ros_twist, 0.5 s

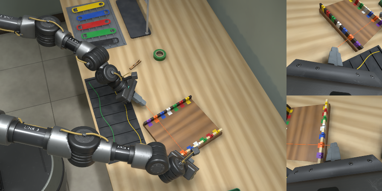R 754 -555 839, 60 27 -75, 42 -91 1, 0. L 690 -231 836, 58 -44 -69, -61 -79 0, 0. Camera 345 -1014 2090, 24 53 -81, 92 -39 2

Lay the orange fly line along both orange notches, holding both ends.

right_twist: {linear: {x: -0.002, y: 0.006, z: -0.009}, angular: {x: 0.00, y: 0.00, z: 0.00}}
right_gripper: {position: 0.000}
left_twist: {linear: {x: 0.002, y: -0.006, z: -0.009}, angular: {x: 0.00, y: 0.00, z: 0.00}}
left_gripper: {position: 0.000}
